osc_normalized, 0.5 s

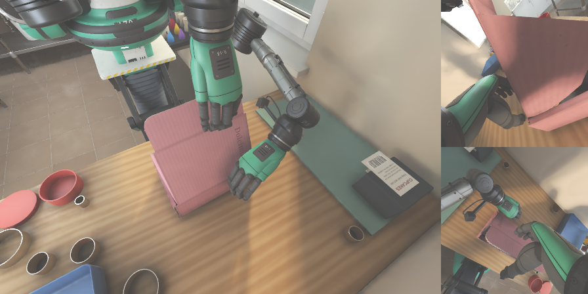R 528 72 1141, -58 -3 -81, 81 0 -58, 90, tips 15 -5 125, 21 99 125, 4 99 126, -13 99 122, -28 100 105. L 633 106 921, 10 -17 -98, -8 98 -18, 54, tips 15 -12 124, 21 -81 125, 4 -81 125, -13 -82 121, -28 -83 109. Base. Camera 807 -61 1397, -52 28 -81, 48 88 0

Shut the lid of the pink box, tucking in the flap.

[0.039, 0.005, -0.211, 0.002, 0.057, -0.002, -0.88, 0.000, 0.000, 0.000, 0.000, 0.000, 0.000, 0.000, 0.000, 0.000, 0.000, 0.000, 0.000, 0.000, 0.000, 0.000, -0.055, -0.054, -0.098, 0.000, 0.001, 0.012, -0.13, 0.000, 0.000, 0.000, 0.000, 0.000, 0.000, 0.000, 0.000, 0.000, 0.000, 0.000, 0.000, 0.000, 0.000, 0.000, 0.000, 0.000, 0.000]
